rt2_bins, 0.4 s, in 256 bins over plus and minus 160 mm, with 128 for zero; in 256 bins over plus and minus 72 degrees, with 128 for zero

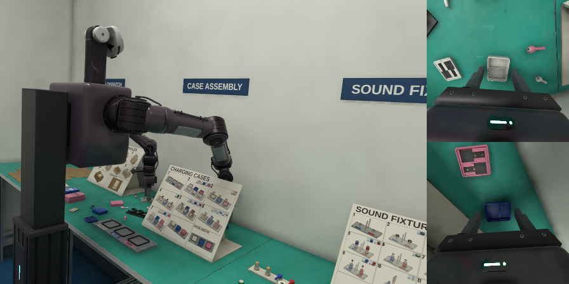R 587 -203 32, -1 0 -100, 87 -50 -1, 74. L 530 287 30, -1 0 -100, 46 89 0, 62. Base. Camera -449 -1000 550, 76 64 -12, 65 -75 8

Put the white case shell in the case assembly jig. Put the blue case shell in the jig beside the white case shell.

0 128 128 119 128 128 128 83 128 128 118 128 128 128 112 128 128 128
